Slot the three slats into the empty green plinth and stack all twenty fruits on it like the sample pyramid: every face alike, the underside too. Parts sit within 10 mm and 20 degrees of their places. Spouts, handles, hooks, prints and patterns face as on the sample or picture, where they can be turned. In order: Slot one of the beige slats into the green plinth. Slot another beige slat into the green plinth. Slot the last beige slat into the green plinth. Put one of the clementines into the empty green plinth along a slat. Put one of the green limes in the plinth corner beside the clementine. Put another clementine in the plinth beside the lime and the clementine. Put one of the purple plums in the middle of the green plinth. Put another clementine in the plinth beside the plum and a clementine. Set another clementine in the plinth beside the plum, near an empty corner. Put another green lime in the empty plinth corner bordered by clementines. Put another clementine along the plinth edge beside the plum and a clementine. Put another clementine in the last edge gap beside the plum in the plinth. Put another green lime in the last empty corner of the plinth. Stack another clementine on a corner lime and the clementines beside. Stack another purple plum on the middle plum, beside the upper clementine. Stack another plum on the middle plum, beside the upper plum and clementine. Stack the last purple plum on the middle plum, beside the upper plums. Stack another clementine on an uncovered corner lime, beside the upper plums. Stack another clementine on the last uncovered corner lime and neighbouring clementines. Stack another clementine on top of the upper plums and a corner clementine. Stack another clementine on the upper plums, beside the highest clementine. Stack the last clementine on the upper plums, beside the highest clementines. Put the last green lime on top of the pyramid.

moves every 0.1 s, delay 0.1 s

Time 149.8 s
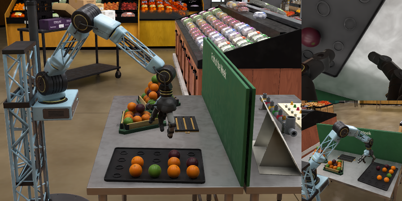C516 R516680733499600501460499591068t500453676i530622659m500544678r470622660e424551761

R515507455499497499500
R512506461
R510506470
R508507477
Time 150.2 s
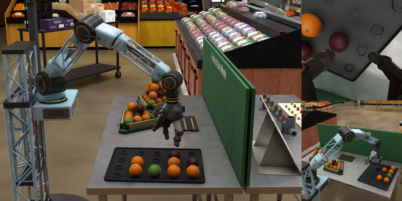C516 R522683715499600501456499590068t500453676i530622659m500544678r470622660e427561753

R505506487
R502506494
R500504499
hold
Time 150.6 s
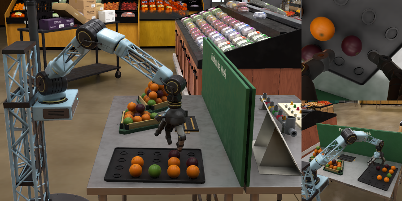C516 R523686710499600500456500590068t500453676i530622659m500544678r470622660e429564751

hold
hold
hold
R500513501t500502500i500502498m500498500r500503497
R500526501t500505500m500495500
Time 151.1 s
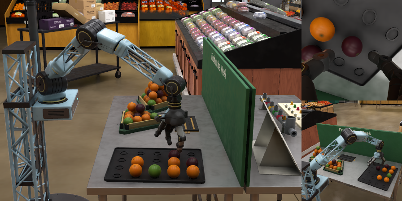C516 R523686710500600500456500590068t500453676i530622659m500544678r470622660e429563751

R500531501m500495500
R500525500t500505500m500495500
R500515500t500505500m500494500
R500509500t500505500m500494500
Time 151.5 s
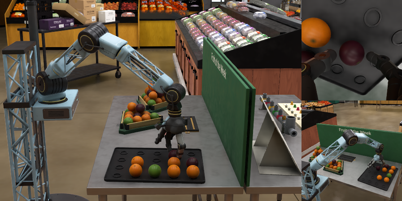C516 R523697711499600500456500590058t500458676i530621660m500539678r470621660e432569749

Rt500505500m500494500
Rt500501500m500499500
Rt500503499i500502498m500494498r500503497
Rt500506498i500498501m500489497r500499501
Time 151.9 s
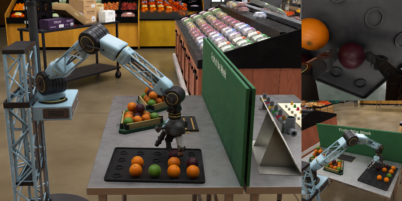C516 R523698711500600500456500590053t500461676i530621660m500537679r470621660e432569749

Ri500494505r500494505
R500499500t500506499i500493506r500492506
R500495500i500494504r500492506
R500489501i500495503r500494505
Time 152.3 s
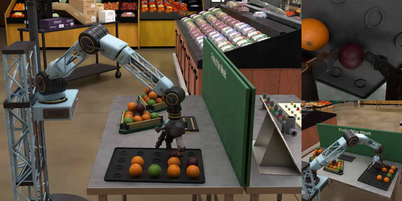C516 R523698710500600500456500590050t500462676i530613667m500535678r470614666e432569749

R498480505i500496503r500494504
R495474512i500493504r500496503
R488472526500499500500e484474512
R482476540500498500500i500497502m500492499
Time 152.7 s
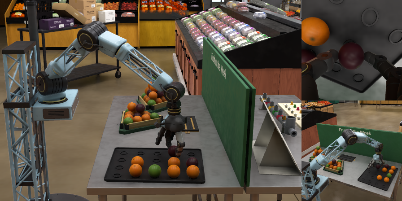C516 R522690713500600500456500590049t500462676i530606671m500534678r470606672e428562752

R478483549500496500500i500496502
R477488553501495501500
R476492555501494501500i500498501
R475493555501494501500i500498501
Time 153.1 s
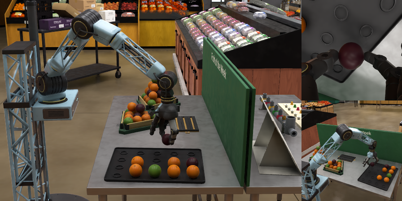C516 R514684733500600500451500587049t500462676i530601674m500534678r470607671e420548762

R475493556500493500500
R476493555501493501500
R476493554501493501500
R476493554501493501500
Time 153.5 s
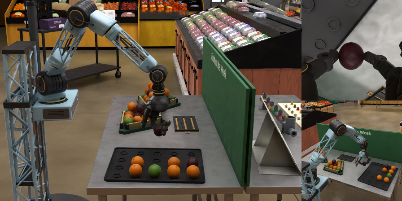C516 R504681756500600500443500582048t500462676i530600674m500534678r470607671e414538773

R475493555501493500500i500498501
R476493555501493500500
R476494555501494501500
R476494555500494501500
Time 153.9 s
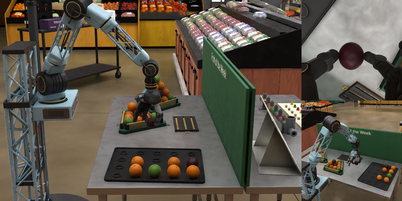C516 R496679775501600500436501577048t500462676i530599675m500534678r470607671e409532781

R476494555500493501500
R475493555501493500500
R475493554501493501500
R476493554501493501500
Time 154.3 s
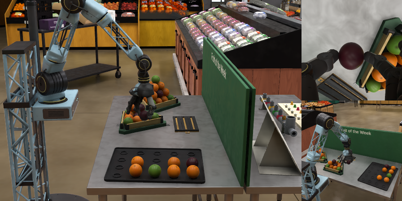C516 R485676800500600499429501570048t500462676i530598675m500534678r470607671e402524795

R476494555501494501500
R476495555501494500500
R477496552
R479498548501497500500
